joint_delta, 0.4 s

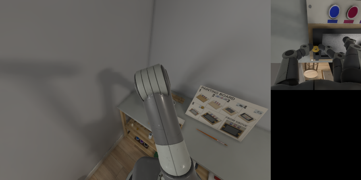R joints -39 36 -40 118 24 44 87, 525 36 46, 0 -3 -100, -54 -84 2, 15, tips 0 -21 174, 30 95 176, 0 18 176, -30 98 175. Torso joints 732. Base. Camera 24 166 807, 73 9 -68, 12 -99 0

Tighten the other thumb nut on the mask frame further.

R507494513504496494472504t500498500i500500500m500502500r500500500 B500500501
